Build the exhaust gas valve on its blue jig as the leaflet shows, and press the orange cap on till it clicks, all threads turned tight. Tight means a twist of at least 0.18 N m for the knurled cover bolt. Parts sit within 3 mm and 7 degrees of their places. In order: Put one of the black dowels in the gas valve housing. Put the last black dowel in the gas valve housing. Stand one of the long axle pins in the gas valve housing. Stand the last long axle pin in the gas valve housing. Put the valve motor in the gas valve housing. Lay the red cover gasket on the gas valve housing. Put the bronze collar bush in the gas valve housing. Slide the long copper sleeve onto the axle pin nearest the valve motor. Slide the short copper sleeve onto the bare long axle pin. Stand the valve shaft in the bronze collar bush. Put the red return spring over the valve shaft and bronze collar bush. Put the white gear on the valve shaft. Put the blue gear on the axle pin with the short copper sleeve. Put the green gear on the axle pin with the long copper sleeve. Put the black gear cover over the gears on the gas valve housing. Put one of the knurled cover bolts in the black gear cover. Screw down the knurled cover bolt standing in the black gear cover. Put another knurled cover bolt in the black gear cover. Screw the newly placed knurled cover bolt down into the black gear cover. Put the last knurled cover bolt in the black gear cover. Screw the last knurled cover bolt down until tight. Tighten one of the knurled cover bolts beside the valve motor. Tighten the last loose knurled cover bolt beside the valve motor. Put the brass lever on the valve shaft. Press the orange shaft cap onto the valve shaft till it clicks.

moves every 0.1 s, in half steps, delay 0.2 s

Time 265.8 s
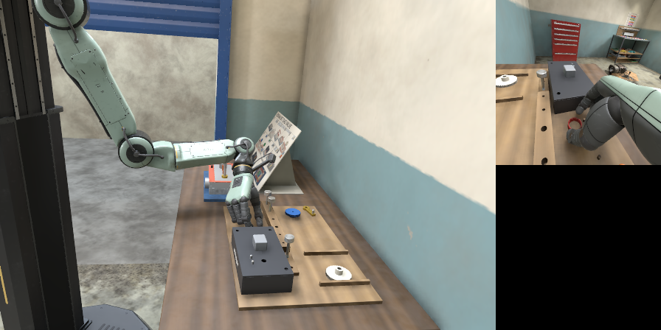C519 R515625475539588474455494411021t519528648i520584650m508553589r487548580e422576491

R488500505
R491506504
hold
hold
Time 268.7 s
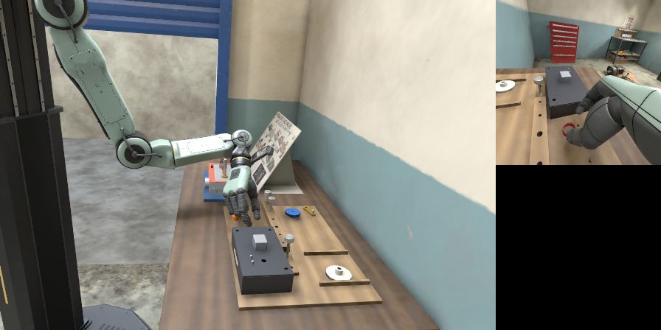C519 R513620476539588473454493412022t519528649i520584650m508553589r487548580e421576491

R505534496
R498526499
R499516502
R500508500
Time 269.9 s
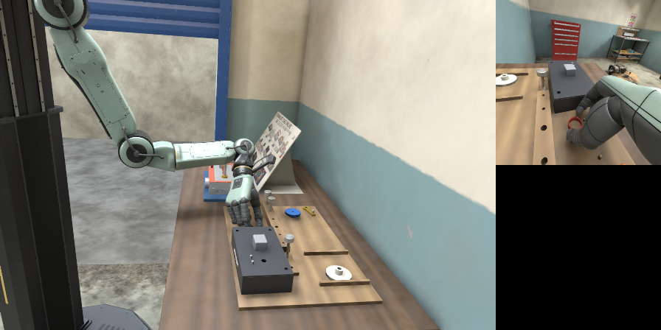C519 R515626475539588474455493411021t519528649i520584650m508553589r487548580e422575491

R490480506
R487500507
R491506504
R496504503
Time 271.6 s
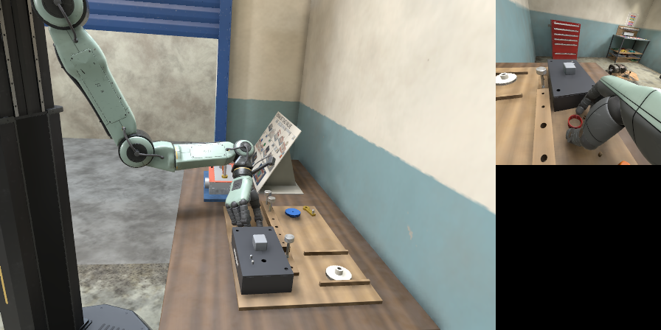C519 R515628476540588473455494411021t521529649i520584650m508553589r487548580e422575491

R501504498503502504500t498499500
R502504497508502507500
R502504497509500509500
R500502496509500509500t498499500
R499502497510500508500t498499500
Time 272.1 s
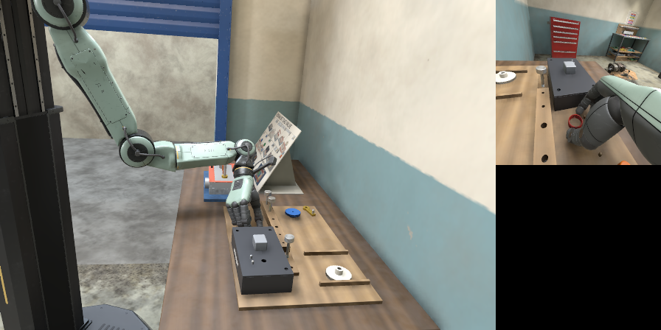C519 R515628476538589476454496411020t520529649i520584650m508553589r487548580e423575491

R501502498508500507500
R500502500504500505500t497499500
hold
hold
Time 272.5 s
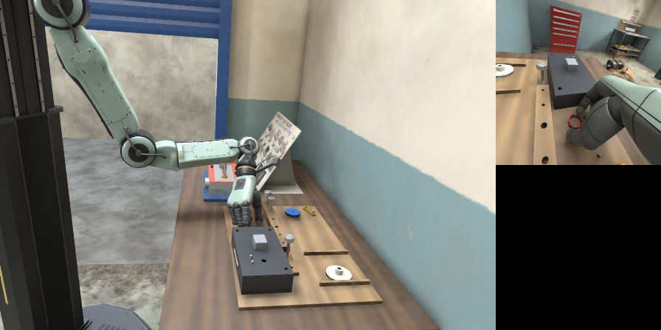C519 R515629475533593482454499411021t520529649i520584650m508553589r487548580e425575490

Rt499503500i500496500
Rt499504500i500494500
Rt499505500i500494500
Rt499505500i500494500
Rt499502500i500499500
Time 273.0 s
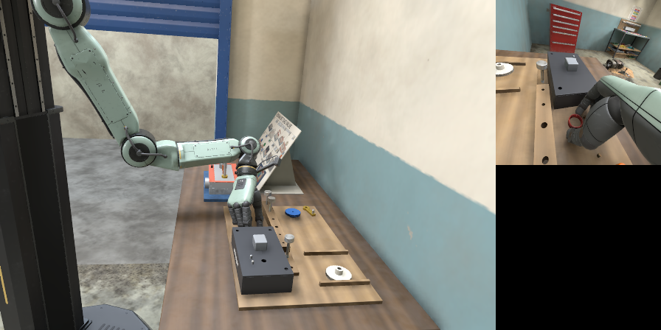C519 R515629475532593483454500411018t520530649i520581650m508553589r487548580e425574490

Rt500504499i501496499r500500499
Rt500508498i501492498m500500497r500500497
Rt500510497i501491497m500500496r500500496
R498492499t500511498i501490498m500500496r500500496
R498474499m500500496r500500497
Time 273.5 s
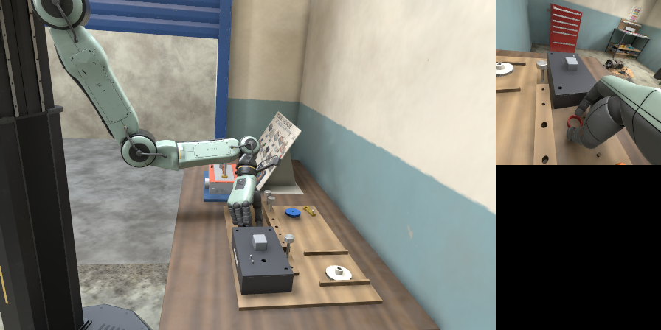C519 R515629475532593483454500411015t520531649i521577650m508553587r487548578e425574490

R493456517500488500500t500507499i501493499m500500496r500500497
R483444543500470500500t500504499i501495499m500500496r500500497
R473444565499456502500t500505499m500500497r500501498
R468450578500446500500t500506498i501494498
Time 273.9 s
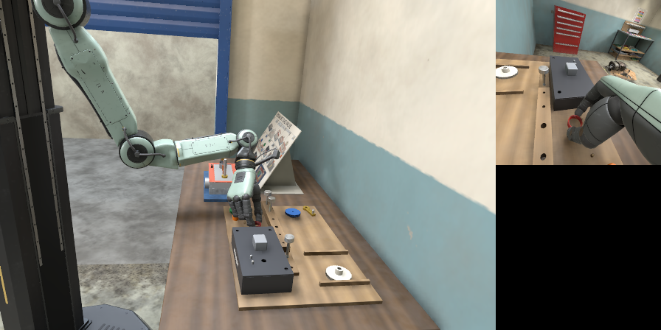C519 R514622478533593485460500408015t520532649i520578651m508553582r487548573e423575490

R467458584500440500500t501508498i501493498m500500499r500502499
R466464586498440499500i501492498m500500498r500501498
R468466585498440499500t501509499i501491498m500501497r500501497
R468466585500440500500t501510498r500501497
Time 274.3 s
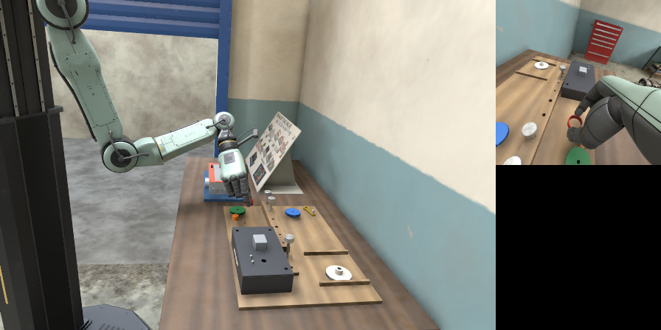C519 R508611496536593499500499400015t520532648i521578650m509553580r487550571e410580490

R467466587502440501500m500501498
R467466587502440501500i501490498
R470466586503440499500
R470466586503438499500
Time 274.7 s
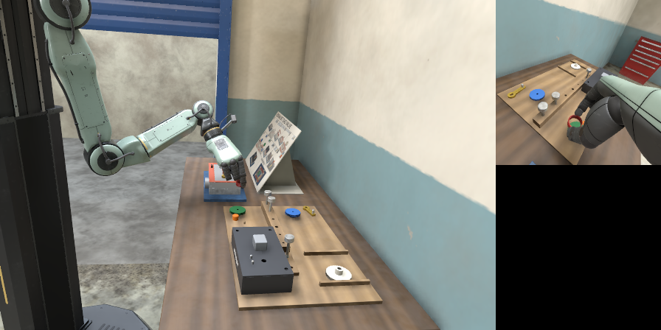C519 R501604515533594514544498410015t520532649i521578650m509554577r487551568e399582488

R469464588500438500500
R469464588500440500500
R470470586502440501500
R471476585502442501500
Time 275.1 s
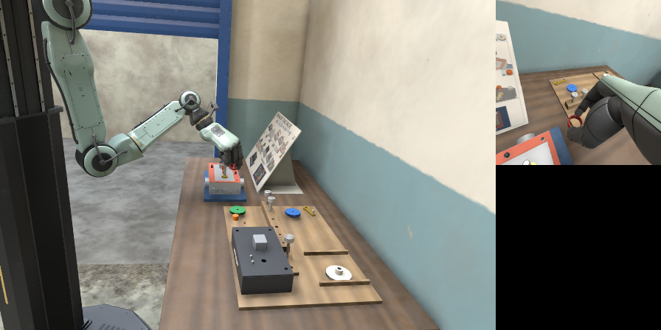C519 R494596535523594526579498438015t520532649i520578651m509554576r487551568e395583486

R475484573503450499500
R481500558503460499500
R487518539502472501500
R494532519502486501500
